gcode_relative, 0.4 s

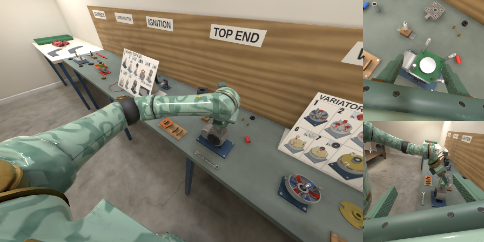R 353 -235 352, 25 96 -12, 91 -19 36, 110. L 581 58 186, 63 2 -77, 4 -100 0, 76. Base. Camera 147 35 559, 65 30 -70, 43 -90 0

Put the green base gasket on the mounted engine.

T2 G91 G1 X-0.4 Y0.6 Z-0.2 A-0.1 B0.1 C0.9 S75.7
